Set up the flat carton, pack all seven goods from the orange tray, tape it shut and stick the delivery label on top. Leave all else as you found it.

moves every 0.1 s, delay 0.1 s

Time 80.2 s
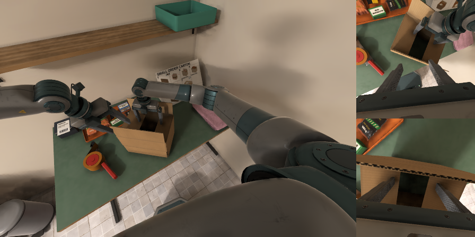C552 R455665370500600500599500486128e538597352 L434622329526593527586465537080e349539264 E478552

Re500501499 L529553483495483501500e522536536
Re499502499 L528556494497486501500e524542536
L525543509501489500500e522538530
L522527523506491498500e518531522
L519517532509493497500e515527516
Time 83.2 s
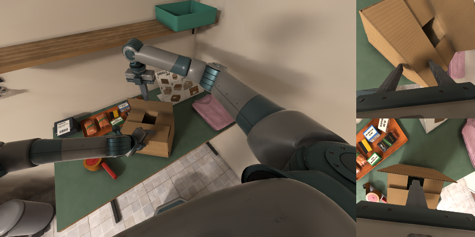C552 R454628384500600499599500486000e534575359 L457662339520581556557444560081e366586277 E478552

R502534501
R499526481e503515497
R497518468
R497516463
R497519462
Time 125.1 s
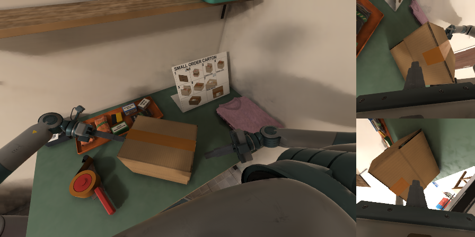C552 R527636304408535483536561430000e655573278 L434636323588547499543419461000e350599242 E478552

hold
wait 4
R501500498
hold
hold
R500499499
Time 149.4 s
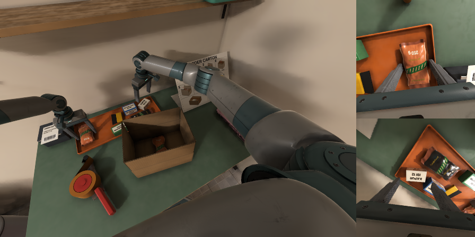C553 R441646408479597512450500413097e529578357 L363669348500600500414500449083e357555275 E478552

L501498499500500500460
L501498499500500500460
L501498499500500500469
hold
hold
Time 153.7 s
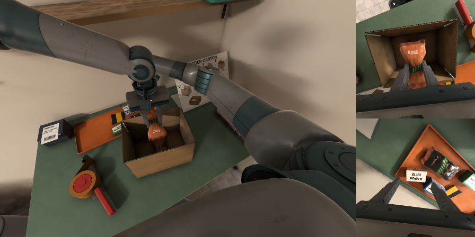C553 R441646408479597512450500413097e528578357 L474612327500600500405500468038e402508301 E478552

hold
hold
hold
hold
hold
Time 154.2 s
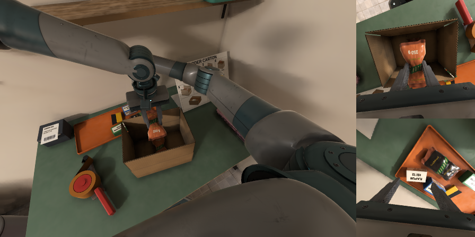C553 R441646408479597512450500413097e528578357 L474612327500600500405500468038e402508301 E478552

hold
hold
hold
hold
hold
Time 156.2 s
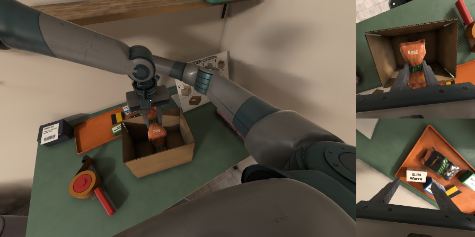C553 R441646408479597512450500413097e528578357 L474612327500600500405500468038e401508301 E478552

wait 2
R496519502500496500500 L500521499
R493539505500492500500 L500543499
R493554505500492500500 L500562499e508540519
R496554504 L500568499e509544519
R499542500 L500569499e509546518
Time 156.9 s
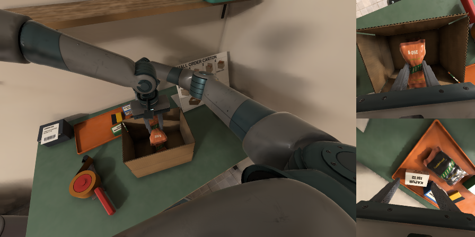C553 R439658410478597510456499410097e523582354 L474625327500600499405500468038e403515304 E478552

R500526498 L501569498501501500500e508548516
R501512498 L500569498e510552515
R501505499501500500476 L500566497e508551512
R500501499 L500552498e508542509
L500536498e504529505
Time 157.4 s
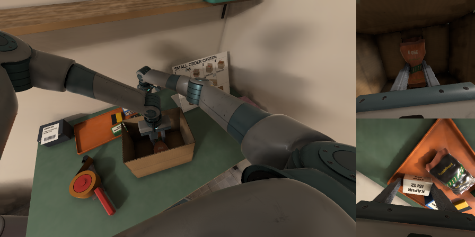C553 R439667410478597510457500410079e520587351 L474653327500600499405500469038e407534311 E478552

L500519499e504517503
R500498498 L500509499500500500540e501509501
R500487498500500500493 L500502499500500500540
R501475497500500500504e505487506 L499500499500500500525
R501462495501497501500
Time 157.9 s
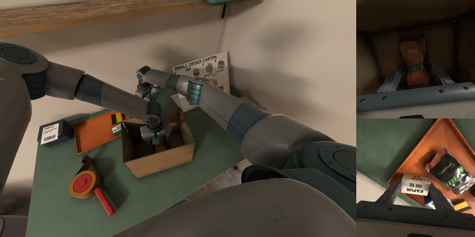C553 R439666410478597510457500410080e520587351 L474660327500600500405500469080e408541312 E478552

R502456492501495502500 L500495499
R501455488501492503500 L500476498
R501455485500492504500 L500453499
R502455481500491504500 L500436499e490454489
R502456477500492503500 L501428498e489448486
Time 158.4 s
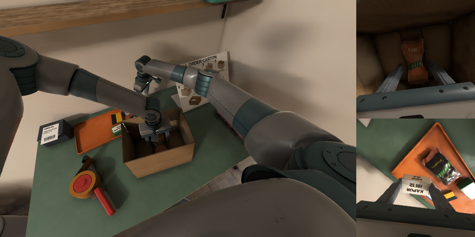C553 R439650407474596510464500407080e529581356 L474652327500600500405500469080e407537311 E478552

R503458475501492503500 L501425498
R503460472501492503500 L500425498
R504462470501492503500 L496428497
R504464468500492502500 L490433495
R504465466500492502500e516487505 L477444490500502500500e472466473
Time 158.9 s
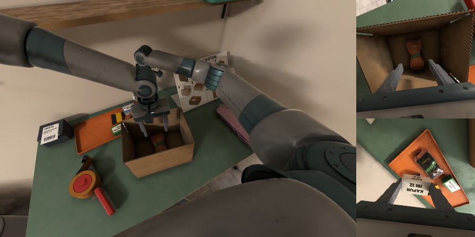C553 R440634397469595508475500403080e539577359 L473623327500600500405500469080e403517305 E478552

R504467465500493501500 L464455486502504500500
R504468463501493501500 L451466483502505499500
R504470462500493501500 L443473482503506499527
R504472460500493501500 L438477482503507499500
R505473460500492500500 L436479484503507499500e441496450
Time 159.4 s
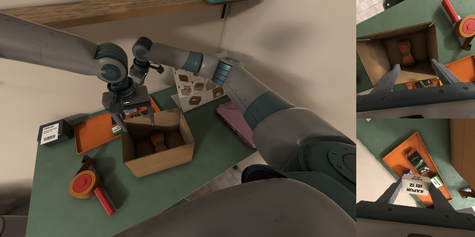C553 R442621383466594506484501401080e546572361 L457607322501600503403502475107e387505291 E478552

R505475458500492500500 L435481487503507500500e443499447
R506478457501492500500 L434483491503507500500e447503446
R506480456500492500500 L434488497503506500500e451511449
R507482456500492499500 L434493505502505500500e456516454
R506484455500492499500 L439503517502503500500e466521467
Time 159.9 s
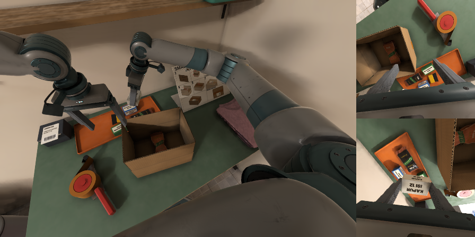C552 R444612367465594504495502400080e549569362 L431600319503600508401504484107e364505270 E478552

R506486455500492498500 L445514528501500500500e477524483
R507488454500492498500 L457526538500497500500e490526503
R508490454500491498500 L469534544500494500500e501527520
R509493453500491498500 L481541547499491501500
R510495453500490497500 L489546547499489501500
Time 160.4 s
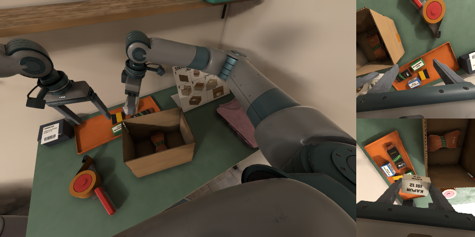C552 R447607349467595501506503400080e549566363 L412608332504600508402506483107e356514264 E478552

R510498452500490497500 L496550546498487501500
R511500452499490497500 L500552544498486501500
R512504452499490496500 L504555541497485501500e529535546
R514506453499489496500 L506557538497483502500
R515509454499489495500 L507559531497481502500
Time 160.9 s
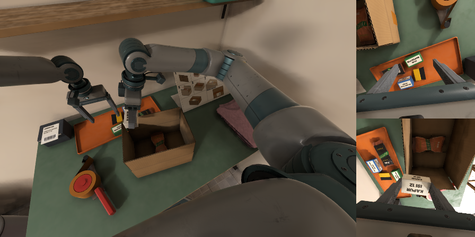C553 R450607332471596497518502402080e546566362 L410626348502600505406504467107e363527279 E478552

R515509457499489495500 L507558523496480502500
R511507469499492496500 L505543514498485501500
R507504482 L504524507499491501500
hold
hold
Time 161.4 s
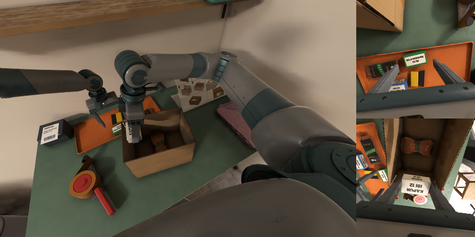C553 R455610318477597493531500405080e541567361 L411646356500600499415500447107e372540291 E478552

hold
hold
hold
R500519499 L502520497500498500500e504511504
R500539499 L503540495500497500500e506525507
R500557499 L503554494e508535509
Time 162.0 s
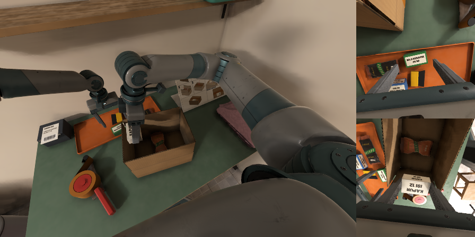C553 R455611317477597492531500405080e541568362 L411647357500600500416500446107e372540292 E478552

R500562500e508529493 L502554497e509537509
R501564499e512541490 L501541498
R501563499 L501527498
R501564498 L501513499
R501564499 L501506499501500500476
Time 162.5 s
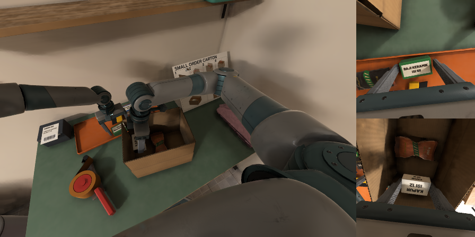C553 R455633317478597492531500405080e545583358 L412665356500600499417500444107e375552294 E478552

R501565498
R500562499
R501550499
R501534499 L501497499
R500518499 L501486499500500500493
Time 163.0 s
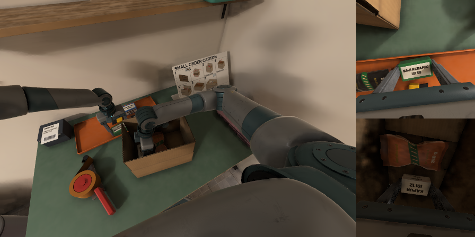C553 R454659317478597492531499405080e548598352 L412668356500600500417500444089e375553295 E478552

R500508499500500501514 L501472498500501500504
L500458497500508500500
R501500499 L500450495500516500500e491469491
L499445492501522500500e489467489
R501496499 L498441488501525500500e487463485
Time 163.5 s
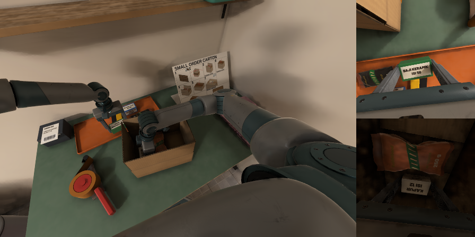C553 R454666317477597492531500405094e550601351 L412660355500600500415500447089e373546293 E478552

R501479499 L498439483501526500500e485463481
R501458499 L498437479500527500500e484464478
R500441499 L499437475500527501500e484463475
R500435500 L499437472500527501500e484464473
R500433499 L500439468500526501500e484466471
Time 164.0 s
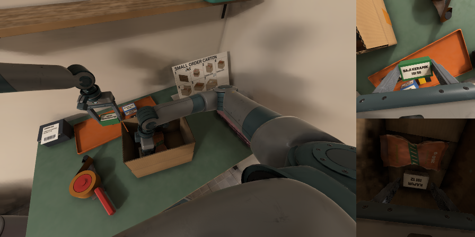C553 R455656317476597492531500405094e549596353 L411634349500600502401500483089e366531284 E478552

R501432499500500499500 L502440466500526501500e485468470
R501432499 L505443464500526501500e487470471
R501432499 L508445462500526501500e488473471
R501435503 L512449461500527501500e491474473
R501439509500500500500 L516453461500527501500e494477477
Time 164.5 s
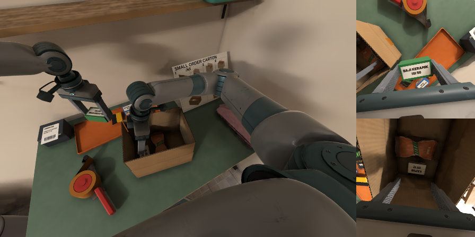C552 R455632318477597493531500405094e544580359 L412613338500600504401499516089e360517272 E478552

R500448524502502501500 L521459462499527501500e497479482
R500457540503503503500 L526465463499526501500e501481488
R501468555504504504500 L534473466499526501500
R502476565504504504489 L542480469499526501500
R502486570504503503500 L552490474499527501500
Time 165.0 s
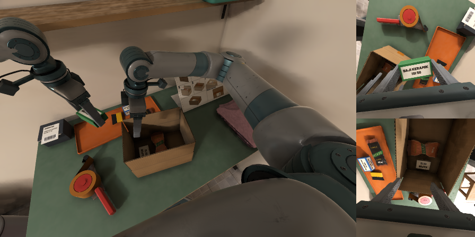C552 R454610328475597496528503404094e546566363 L420595322499600505416497554089e359508264 E478552

R501494572503501503500 L560498480499526501500
R497506571503498502500 L567507487498525501500e538495544
R494516569502496501500 L571514494498523500500e547499551
R490527564502494500500 L572520502498520500500e553504555
R487535559501492499500 L572523508499518499500e556510555
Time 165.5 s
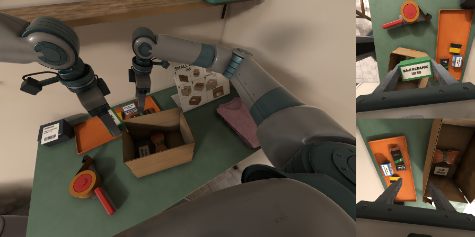C552 R453608356472596498528507404083e554565363 L443594315499600503440497580089e371504277 E478552

R484543553500490499500 L571524513499515499500e559514553
R483549547500488498500 L570525516499514499500
R482554541500487498500 L569524520499512499500
R483558536499485497500 L569523523500512499500
R485563528498483496500 L568521527500510499500e564525537
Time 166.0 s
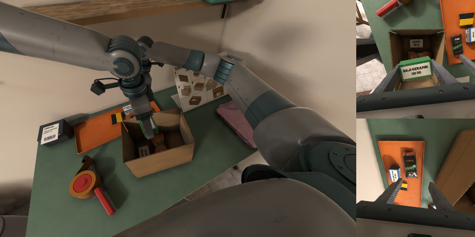C553 R447625378474596493541505409083e546571361 L471604320499600500459499591089e395509298 E478552

R487563520498482496500 L564519527500509499500e561523531
R492548510499486497500 L546513520500506499500
L526507511
hold
hold
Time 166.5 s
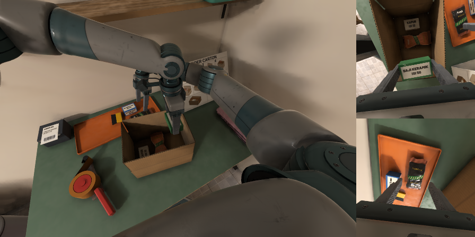C553 R442646386480597485559499419083e531578357 L493611329500600499469501595089e416516308 E478552

R498500498
hold
hold
L499519499
L499539499
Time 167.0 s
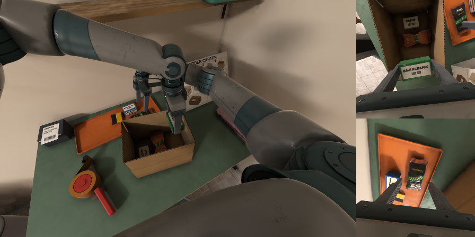C553 R442647386481597486560500420083e531579357 L494612330500600500469500595089e416517309 E478552

L499556498
L499562499e509541512
L500564499e509542511
L500564499e510543510
L500564498e508543508
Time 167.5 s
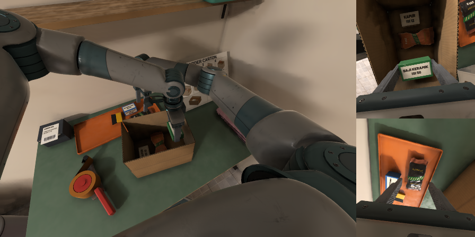C553 R442647386481597486560500420083e531579357 L494632330500600499469501595089e418529313 E478552

L500564498
L499564498
L499562498
L499550498
L499534498
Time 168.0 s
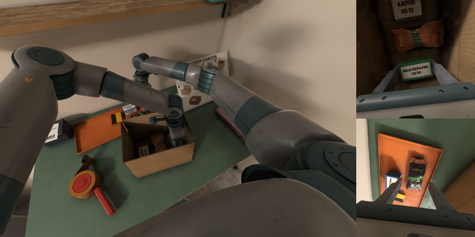C553 R442646386481597486560500420083e531578357 L494657330500600499469501595089e422546316 E478552

L500518499
L500508499501501500514
hold
hold
L500500498500500500500
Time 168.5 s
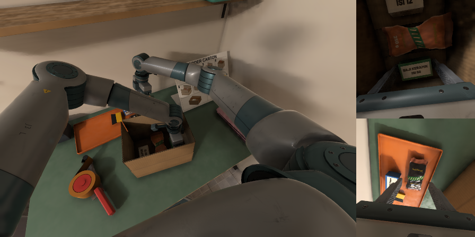C553 R442646386481597486560500420083e531578357 L494666330500600500470500595103e423553316 E478552

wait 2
L499495499
L499478499e497483500
L499457499e495469499
L500441499e491456497
L500434498
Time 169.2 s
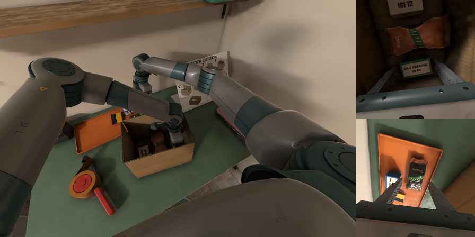C553 R442647386481597486560500420083e531579357 L494662329500600500470500595103e422550316 E478552

L500432498
L499431499
L500431499e491457491
L499431499e492458490
L496434499e490459488
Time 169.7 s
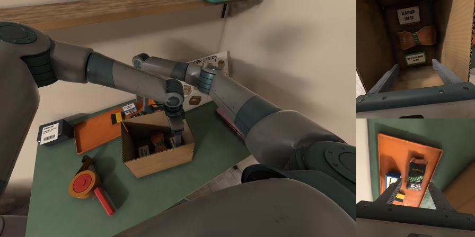C553 R442646386481597486560500420083e531578357 L494635330500600500470500595103e418531313 E478552

L490438500500500502500
L476447504503501508500
L461455509506502515500
L446465513509502520500
L435471517510502523494e498463484
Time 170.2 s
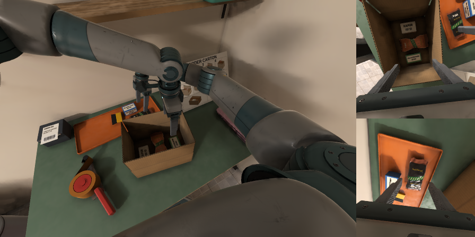C553 R442647386481597486560500420083e531579357 L488612331494600503471495596103e416514308 E478552

L428477519510502523500e495468484
L424481521510502523500e492473485
L423485524509502521500e489481487
L424489526509501519500
L425494529507501517500
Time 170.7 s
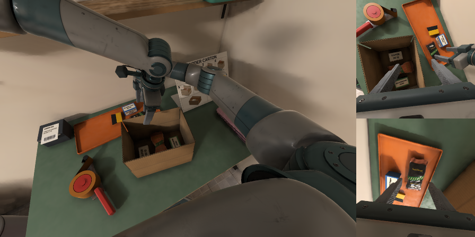C553 R442647386481597486560500420083e531579357 L460603339465592517478475594097e413501302 E478552

L427500530506500514500
L430506533504499511500
L434511535503498508500e477515499
L438517538501497505500e478522502
L442523540499497502500e478528504
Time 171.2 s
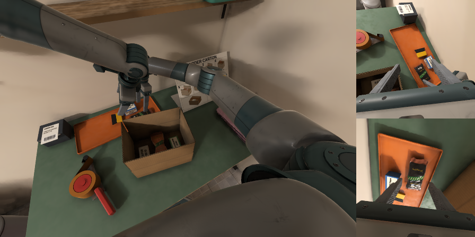C553 R442647386481597486560500420083e531579357 L434603350450583523484465592097e404502299 E478552

L447529541497496498500e478536507
L452535542495496494500e475550510
L458542541493495491500e475563512
L464549539491494488500e481569513
L471557535489494485500e492572515
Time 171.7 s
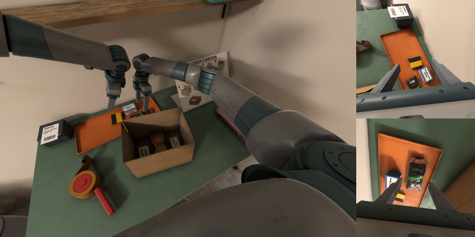C553 R442646386481597486560500420083e531579357 L411615369450585515477470593097e395516301 E478552

L478562530488493483500e504572516
L487565522488493481500
L494564514488494481500
L498549507491496486500
hold
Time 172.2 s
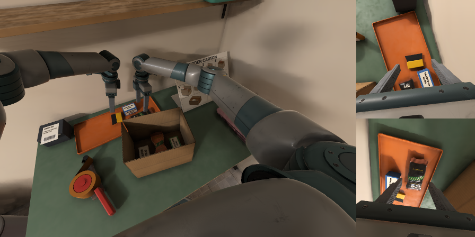C553 R442647386481597486560500420083e532579357 L402639380470595495464493593097e396544307 E478552

L501512500499499496500
L502503499
hold
hold
L501520498500499500500
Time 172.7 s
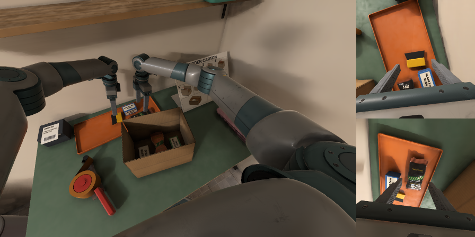C553 R442647386481597486560500420083e532579357 L401646381478597490462500593097e398552308 E478552

L501540497500498500500
L502554496e520541505
L501553497
L500541498
L501527498
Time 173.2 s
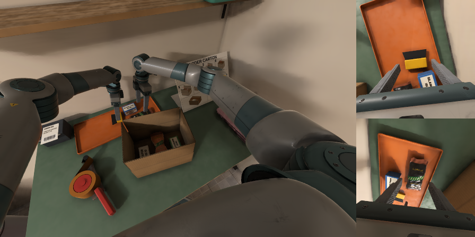C553 R442647386481597486560500420083e532579357 L402660381478597490460501592097e402562309 E478552

L500513498
L500505498
hold
hold
hold
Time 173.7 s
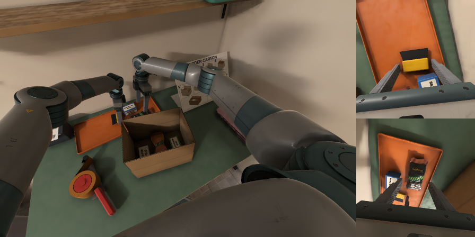C553 R442647386481597486560500420083e532579357 L402668381478597490460500592097e404567309 E478552

L501499498500500500471
hold
hold
hold
hold
